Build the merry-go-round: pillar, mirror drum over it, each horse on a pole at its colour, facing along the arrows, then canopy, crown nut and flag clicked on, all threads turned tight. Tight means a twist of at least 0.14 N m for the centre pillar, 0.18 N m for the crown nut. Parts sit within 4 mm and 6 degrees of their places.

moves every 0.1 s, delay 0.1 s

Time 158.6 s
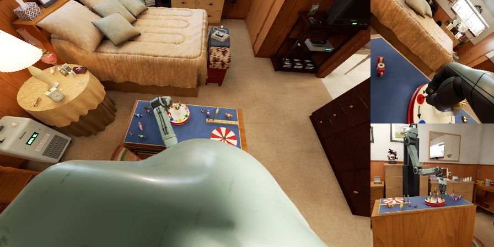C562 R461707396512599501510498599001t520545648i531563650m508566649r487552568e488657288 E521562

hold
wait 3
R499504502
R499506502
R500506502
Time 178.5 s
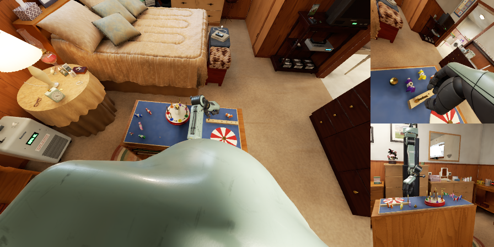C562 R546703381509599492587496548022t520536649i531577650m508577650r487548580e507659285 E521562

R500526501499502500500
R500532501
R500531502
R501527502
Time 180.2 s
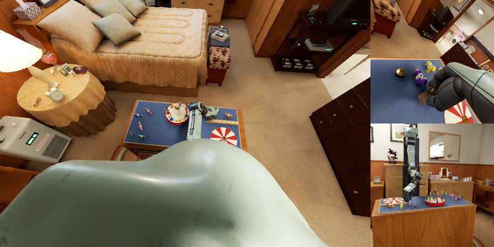C562 R546721381509599491589496545006t520543649i531568650m508569650r487548580e507659287 E521562

Rt499500500i500498500m500498500
Rt500504499i499498499m500499499
Rt501508497i499498498m500498498r500500497
Rt501511496i499496498m500496498r500500496
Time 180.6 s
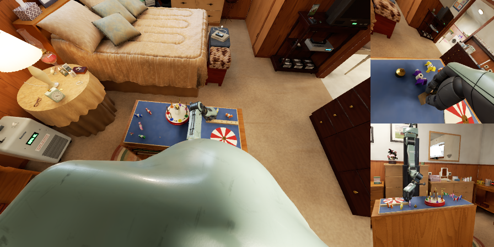C562 R546721381509599491589496545003t519544649i531565650m508566650r487548580e507659287 E521562

Rm500496498
Ri498495499m500495498r500500496
hold
Ri498494498r500500497
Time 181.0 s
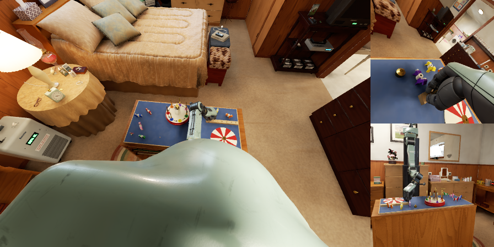C562 R546721381509599491589496545000t520546648i531565650m508567650r487548575e507659287 E521562

Rr500501497
R501499501
R501493501i499496498m500496498r500501497
R499486501
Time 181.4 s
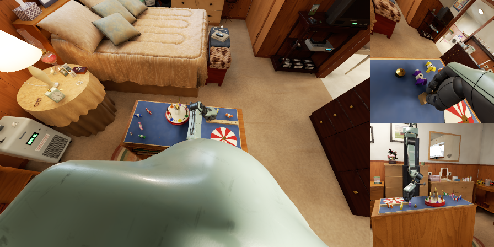C562 R546721381509599491589496545000t520546648i530564650m508566650r487549571e507659286 E521562

R497479500r500501498
R490476496500499500500
R479474490r500502499
R469476485501498499500
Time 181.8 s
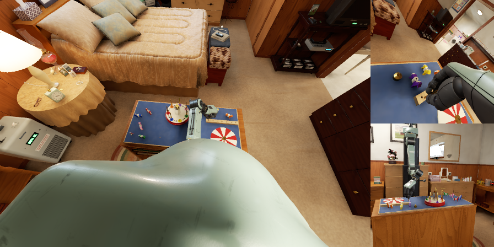C562 R544712380509599491589496545000t520546648i531565650m508566650r487550569e506659284 E521562

R461480483
R456485483500497500500
R453488486500497500500
R451492490500497500500
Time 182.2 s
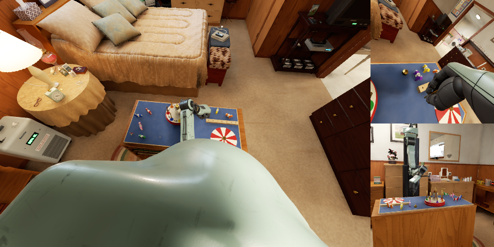C562 R528701372511599494587494548000t520546648i531565650m508566650r487552568e501662276 E521562

R450495496500496500500
R449497503501496501500
R449500510501497501500
R453505514500497500500
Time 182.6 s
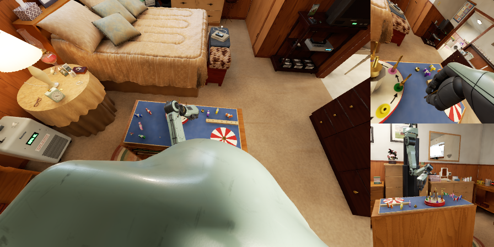C562 R506698370511599496585492553000t520546648i531565650m508566650r487552568e497663274 E521562

R460508517500497500500
R470509515500498501500
R481510511
R491509506501499501500
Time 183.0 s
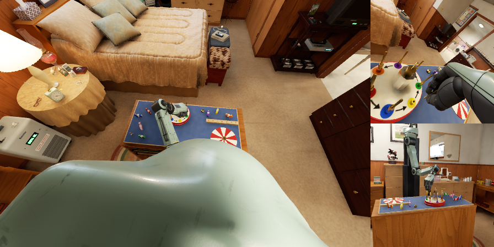C562 R489700376512599497583492555000t520546648i531565650m508566650r487552568e491660281 E521562

R497505503
hold
hold
hold
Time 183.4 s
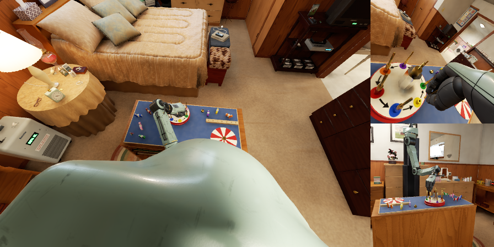C562 R486702377511599498582492556000t520546648i531565650m508566650r487552568e490660282 E521562

hold
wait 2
R500507501499500502500
R500512501499500503500
R501513501
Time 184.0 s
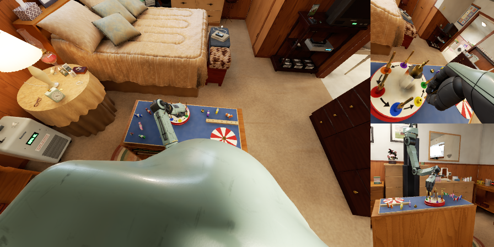C562 R486703377509600497583494556000t520546648i531565650m508566650r487552568e490660282 E521562

R500511501
R500507501
R500504502
hold
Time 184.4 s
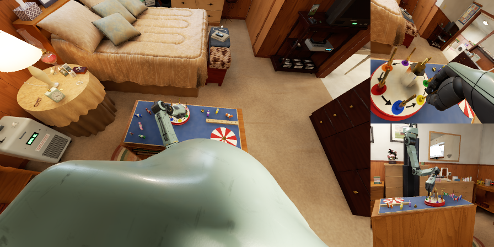C562 R486707377509600497583494556000t520546648i531565650m508566650r487552568e490660281 E521562

hold
hold
R499503501
R498505502
R499506502
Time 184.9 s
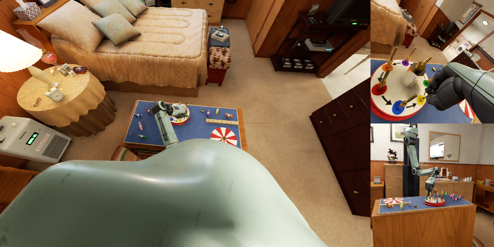C562 R486707377509600497583494556000t520546648i531565650m508566650r487552568e490660281 E521562

R501505502
R501505501
R501505501
R501505501
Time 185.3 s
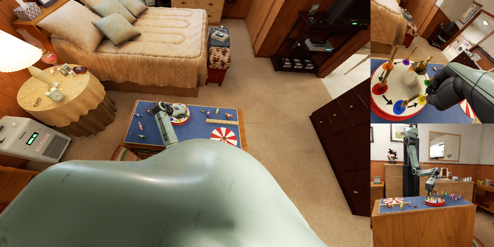C562 R486709377509600497583494556000t520546648i531565650m508566650r487552568e490660281 E521562

R501505501t501510497r499500499
R500505501
hold
hold
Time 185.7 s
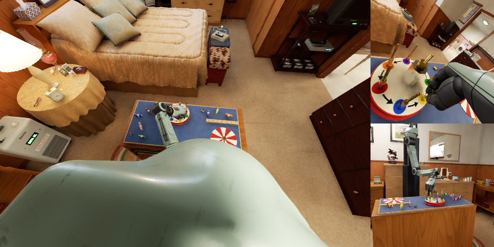C562 R486710377509600497583494556000t520546648i531565650m508566650r486552567e490660281 E521562

R500501502
hold
hold
R500504501
R500507501
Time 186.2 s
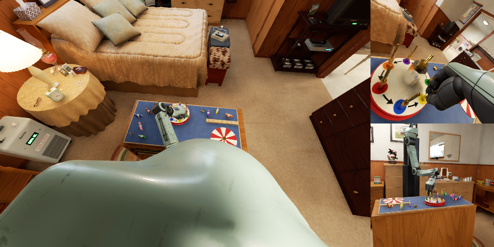C562 R486710377509600497583494556000t520546648i531565650m508566650r486552567e490660281 E521562

R500508501
R500507502t501507498i499497499m500496498
Rt500502500i500499500m500499500
R500503501t500499500i500501500m500501500
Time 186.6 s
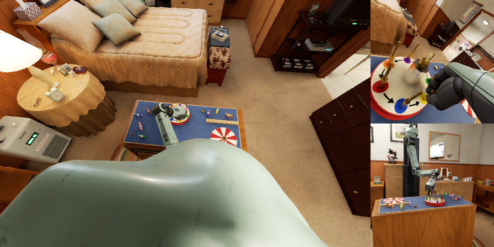C562 R486712377509600497583494556000t520546648i531565650m508566650r486552567e490660281 E521562

hold
Ri500501500m500501500
Rt500499500i500501500m500501500
Rt500497500i500503500m500503500
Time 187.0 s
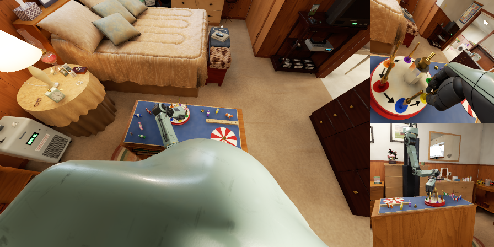C562 R486712377509600497583494556003t520545648i531567650m508568650r486552567e490660281 E521562

Rt500492500i500509500m500508500r500499504
Rt500492500i500510500m500508500r501497507
Rt500495500i500506500m500505500r501497508
Ri500501500m500501500r500498507
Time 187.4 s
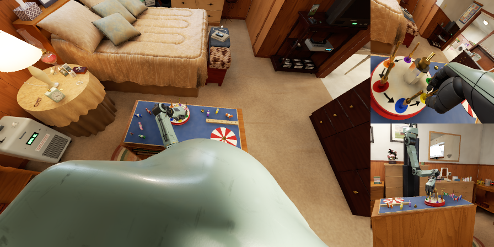C562 R486712377509600497583494556017t520538648i531575650m508575650r486550571e490660281 E521562

Rr500500505
hold
Rr500500502
hold
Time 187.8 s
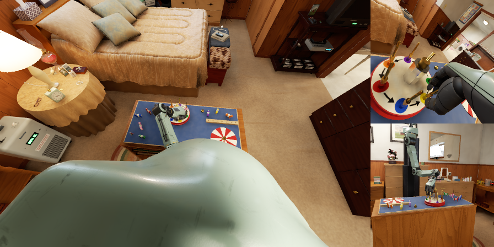C562 R486712377509600497583494556020t520536648i531576650m508576650r486549578e490660281 E521562

hold
R501495502
R500486502
R500475502
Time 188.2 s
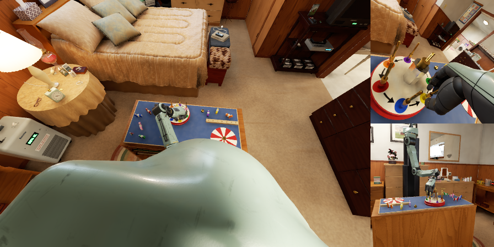C562 R486711377509600497583494556020t520536648i531576650m508576650r486548579e490660281 E521562

R500468501
R500467502
R497470503t500498500i500503500m500502500
R488474506499498500500t500495500i500506500m500505500
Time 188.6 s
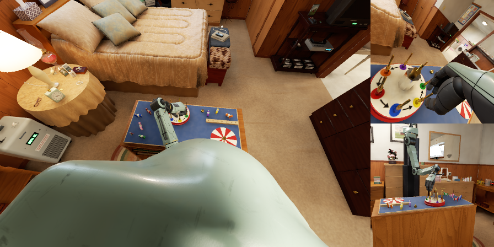C562 R486698377509600497583494556020t520536648i531576650m508576650r486548579e490660282 E521562

R477477510500497501500i500505500m500505500
R465482515501496501500
R456487518501495500500
R452491519501495500500
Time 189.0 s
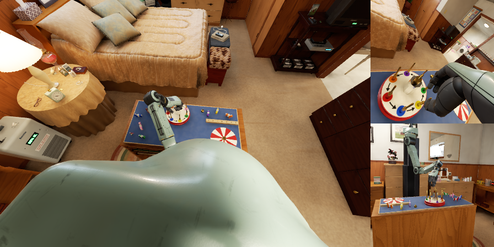C562 R476687381508600498580495559030t520532648i531581650m508581650r486548579e485657288 E521562

R452494519501495501500
R452498519501495502500
R452501519501494502500
R451503520501494502500
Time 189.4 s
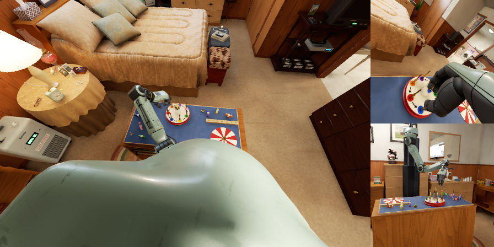C562 R455683389507600500576494565030t520532648i531581650m508581650r486548579e475650297 E521562

R451505520502495502500
R452509519502495502500
R454513518501494502500
R459517516501495501500
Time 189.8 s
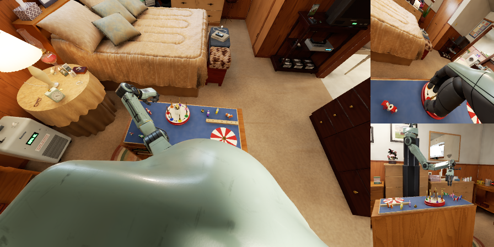C562 R434685397506600502570494571030t520532648i531581650m508581650r486548579e463640305 E521562

R467520514502496501500
R480519510
R491516506
R497511504
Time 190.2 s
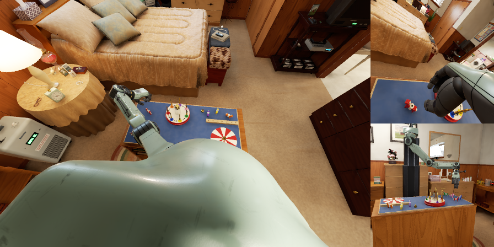C562 R420692402505600504566494575031t520531648i531581650m508581650r486548579e455630310 E521562

R500505503500499501500
hold
hold
hold
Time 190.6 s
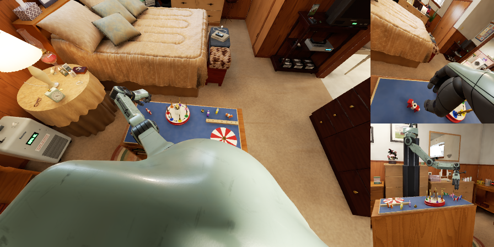C562 R419694403504600504565494576031t520531648i531581650m508581650r486548579e454630311 E521562

R499502502
hold
R499502503
R499502503
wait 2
R499505502
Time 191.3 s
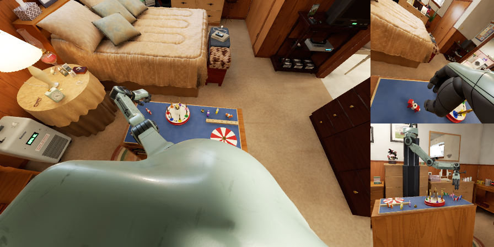C562 R419694403504600504565494576031t520531648i531581650m508581650r486548579e454630311 E521562

R499511502e499516492
R499519502e500526491
R500526502e500530491
R500527503e500528492
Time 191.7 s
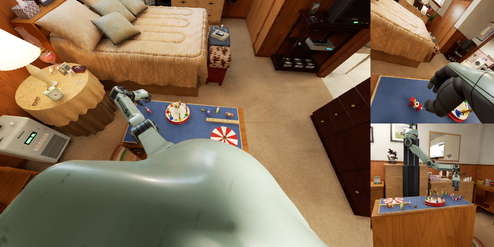C562 R418694403504600504565494576031t520531648i531581650m508581650r486548579e454628311 E521562

R500525502e499527492
R499520502e500527492
R499513502e500524492
hold
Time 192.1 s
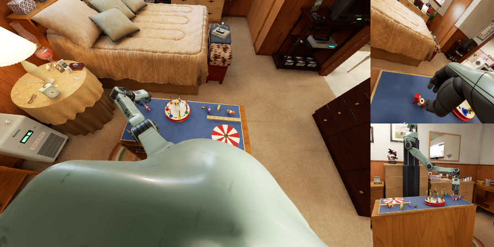C562 R419695403504600504565494576031t520531648i531581650m508581650r486548579e454628311 E521562

hold
hold
hold
hold
R499508502
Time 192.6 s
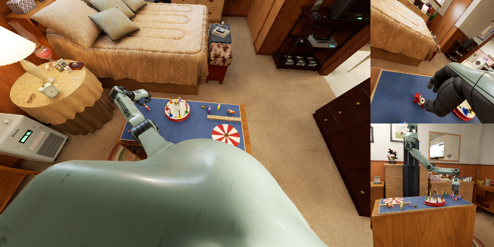C562 R419694403504600504565494576031t520531648i531581650m508581650r486548579e454630311 E521562

R500514503500501500500
R500521503
R499526503501501500500
R499525503
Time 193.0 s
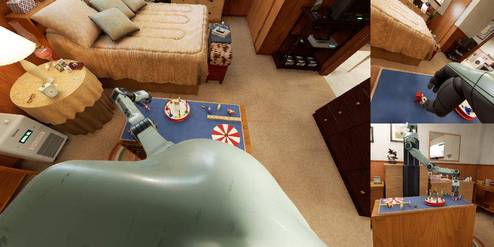C562 R419699403504600504566494575031t520531648i531581650m508581650r486548579e453628312 E521562

R498521504
R498516504
R498512504
hold
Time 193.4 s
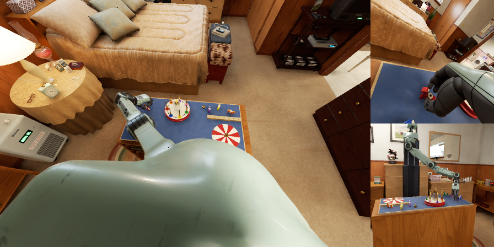C562 R419707403504600505566493574031t520531648i531581650m508581650r486548579e450623315 E521562

hold
hold
Rt500501501i500498500m500498500
R498504504t500504501i500494500m500495500
Rt500505500m500495500
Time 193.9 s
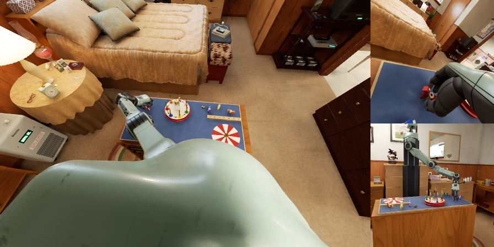C562 R419708403504600505566493575030t520531648i531581650m508581650r486548579e450622315 E521562

Rt500506500i500494500m500495500
Rt500505500i500494500m500495500
Rt500504500i500494500m500495500
Rt500505500i500494500m500495500
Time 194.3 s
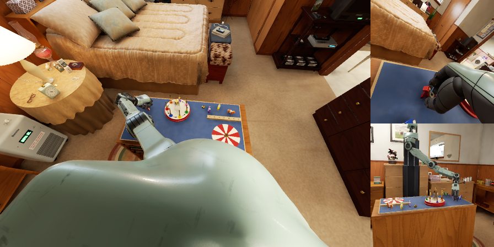C562 R419708403504600505566493575017t520538649i531573650m508574650r486548579e450622315 E521562

Rt500501500i500498500m500495500
Rt500505499i499498499m500499499
Rt501509497i499496498m500498498r500501497
Rt501513496i499495498m500497498r500500496
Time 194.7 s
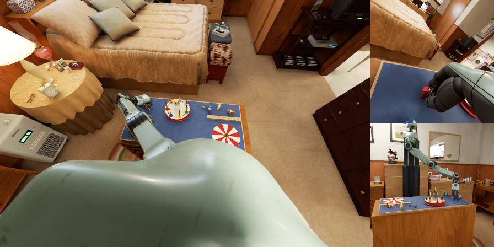C562 R419708403504600505566493575013t520538650i531570651m508571650r486548579e450622315 E521562

Rt501511496
Rt501511497i499494498m499494498r500500497
Rt501510497r500500497
Rr500500497
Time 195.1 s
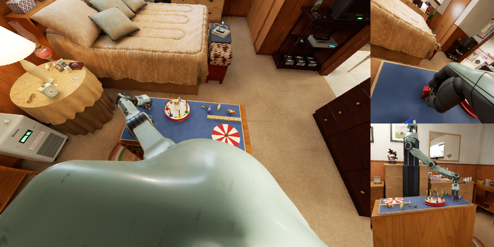C562 R419708403504600505566493575011t520540648i531569650m508572650r486549575e450622315 E521562

R498502504r500501497
R498495503500499500500r500501497
R499487503
R501481504499495500500r500501497
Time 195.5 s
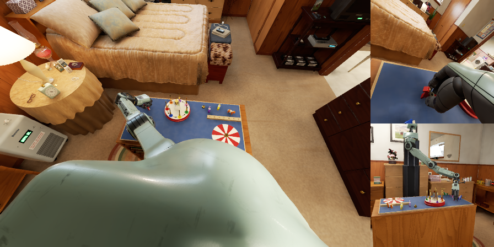C562 R419707403504600505566493575011t520540649i531569650m508571650r486549571e451624314 E521562

R502476505499491500500
R503475506500488500500
R504474508500483500500r500502499
R506474510500478500500
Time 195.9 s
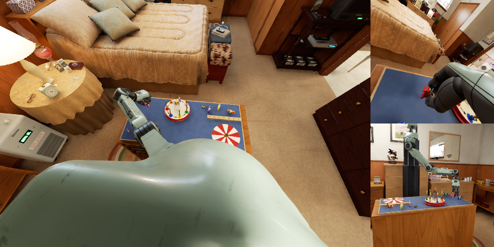C562 R419696404503600505556494582011t520540649i531569650m508571650r486550568e457633309 E521562

R509475511500476500500
R511476512500475500500
R514478512500475500500
R516480510500475500500
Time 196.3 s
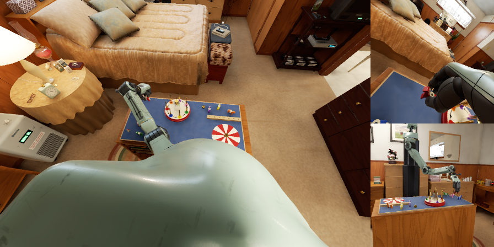C562 R423684408502600506524494597011t520540649i531569650m508571650r486552568e466641306 E521562

R518484508500475500500
R518487506500475500500
R518490504500475501500
R518493503500474501500
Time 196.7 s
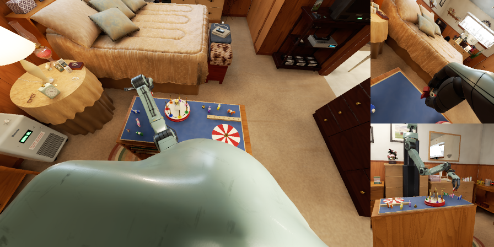C562 R430675411500600507486493599011t520540649i531569650m508571650r486552568e476644306 E521562

R519494501499474500500
R520494499499475500500
R521496496500475500500
R523497494500475500500
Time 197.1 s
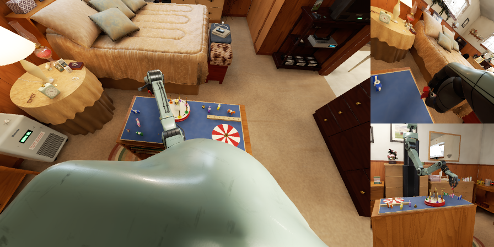C562 R438671411497600506450493586011t520540649i531569650m508571650r486552568e484645309 E521562

R525498491499475500500
R526499489499475500500
R526501487499474500500
R524502486498475500500
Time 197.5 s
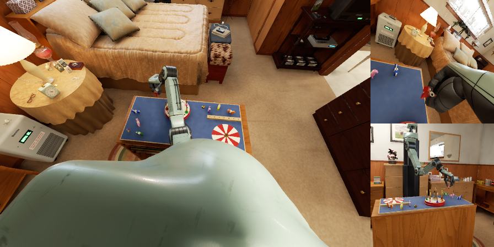C562 R449669406495600506421493561011t520540649i531569650m508571650r486552568e493644311 E521562

R521504487498475499500
R518505488499475499500
R513506490499478500500
R510507493498482499500
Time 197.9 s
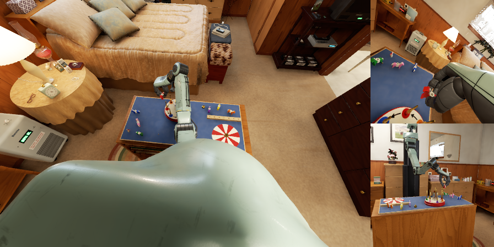C562 R458669399494600504404493527011t520540649i531569650m508571650r486552568e498642315 E521562

R507507496498487499500
R504507498499492500500
hold
hold
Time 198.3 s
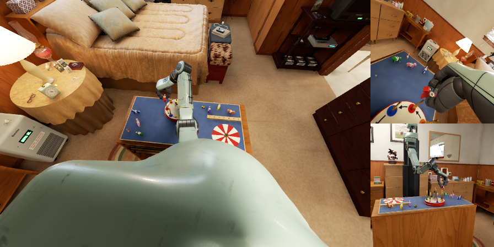C562 R461672396493600502400493506011t520540649i531569650m508571650r486552568e500639318 E521562

hold
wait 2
R501502502
hold
hold
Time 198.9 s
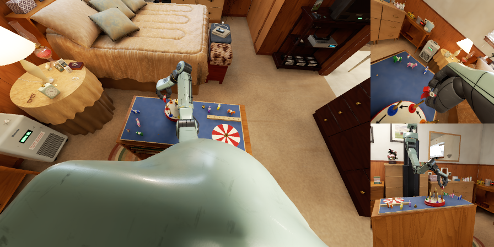C562 R461672396494600501400494506011t520540649i531569650m508571650r486552568e500639319 E521562

hold
hold
hold
R501502503
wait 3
R501509502500500499500m500494497
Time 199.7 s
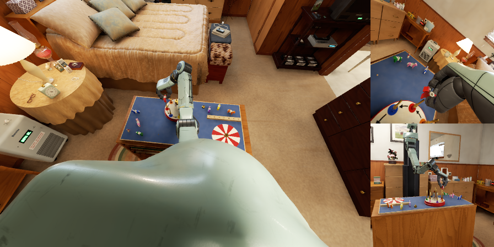C562 R461672396494600501400494506011t520540649i531569650m508571650r486552568e500639319 E521562

R501515502
R500516502
R500514503501500500500
R500512502
